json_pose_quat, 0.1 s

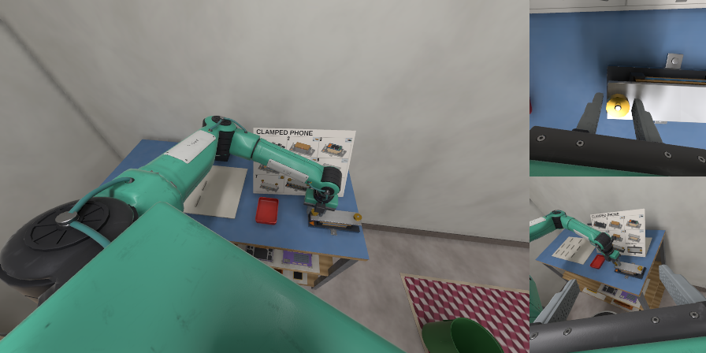R 379 -406 1373, 44 78 -45, 81 -56 -18, 110. L 523 36 917, 2 1 -100, 26 -97 0, 40. Base. Head 30 50. Camera 120 36 1558, 55 32 -77, 50 -87 0
{"right": {"position": [0.379, -0.406, 1.373], "rotation": [0.310, -0.775, -0.353, -0.423], "gripper": 0.110}, "left": {"position": [0.523, 0.036, 0.917], "rotation": [0.002, -0.991, -0.132, -0.012], "gripper": 0.040}, "base": [0.000, 0.000, 0.000], "head": [0.523, 0.873]}

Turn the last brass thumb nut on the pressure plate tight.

{"left": {"position": [0.523, 0.036, 0.916], "rotation": [-0.001, -0.951, -0.308, -0.014]}}
